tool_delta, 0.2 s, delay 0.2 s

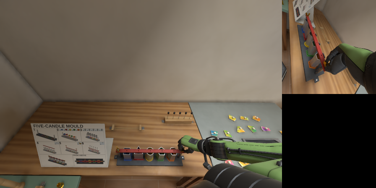R 247 695 261, 0 100 3, -70 -3 72, 8, tips 15 35 124, 25 59 126, 6 57 125, -10 43 56. Base. Camera 1616, 0 69 72, 100 0 0

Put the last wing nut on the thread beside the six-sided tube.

R500500504500500500492t501515495i498491497m500494497r500500500
